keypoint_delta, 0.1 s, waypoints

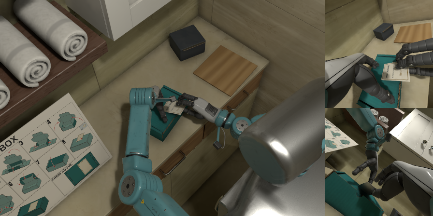R 29 1046 669, -72 53 45, -45 -85 28, 20, tips 15 29 123, 21 64 126, 4 64 125. L -44 1065 677, 29 95 -8, 17 -14 -98, 96, tips 16 9 124, 21 -102 125, 6 -103 126. Base. Camera 2010, -3 84 54, 100 4 0

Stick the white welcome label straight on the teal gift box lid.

R537468519515523479502522483t500498499i500500500m500500500 L503496500505494493501503491t500500500i501500500m494491499 B500500500
